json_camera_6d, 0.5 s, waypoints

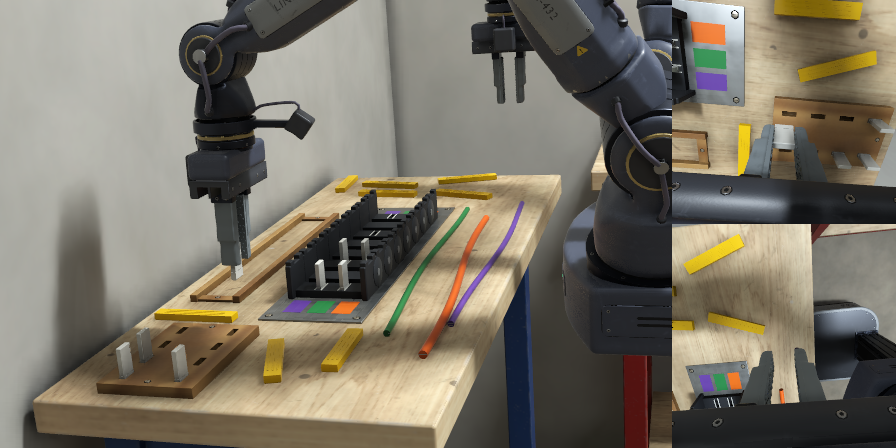R 288 -212 1720, 9 96 25, 95 0 -32, 20. L -113 31 1181, 6 97 24, -30 25 -92, 19. Base. Camera 421, -8 -96 -25
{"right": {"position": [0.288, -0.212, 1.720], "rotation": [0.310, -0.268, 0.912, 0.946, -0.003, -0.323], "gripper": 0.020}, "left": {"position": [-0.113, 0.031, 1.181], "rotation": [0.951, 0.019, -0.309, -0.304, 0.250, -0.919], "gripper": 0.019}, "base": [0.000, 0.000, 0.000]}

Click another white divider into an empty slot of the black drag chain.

{"right": {"position": [0.288, -0.212, 1.720], "rotation": [0.310, -0.268, 0.912, 0.947, -0.002, -0.323], "gripper": 0.020}, "left": {"position": [-0.036, -0.019, 1.350], "rotation": [0.953, 0.071, -0.294, -0.303, 0.234, -0.924], "gripper": 0.000}, "base": [0.000, 0.000, 0.000]}
